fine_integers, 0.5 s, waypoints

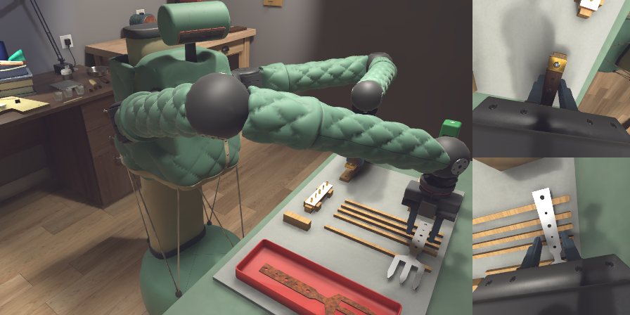R 854 64 47, 0 0 -100, 99 17 0, 39. L 578 231 73, 0 0 -100, -99 -17 0, 28. Camera 1024 -714 625, -63 60 -49, 69 72 0
85387,6363,4704,-20244,-23994,40,3873,57837,23088,7287,24000,-20222,44,2772

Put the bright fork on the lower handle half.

85450,6325,3148,-20334,-23921,53,3873,57858,23098,7303,24003,-20228,23,1975
